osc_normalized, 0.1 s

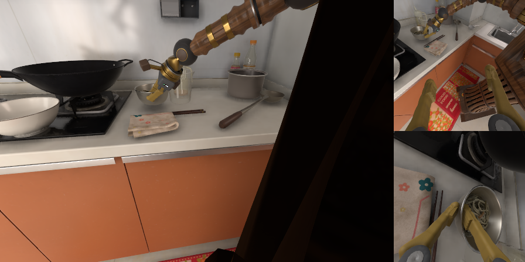R 609 -443 68, 68 15 -72, 59 -70 41, 2. L 461 44 283, -25 -81 -53, -92 3 39, 100. Camera 141 -74 255, 50 -71 -50, -81 -58 1

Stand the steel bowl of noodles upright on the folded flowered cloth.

[-0.023, 0.016, 0.033, 0.000, 0.000, 0.000, 1.00, 0.000, 0.000, 0.000, 0.000, 0.000, 0.000, -1.00]
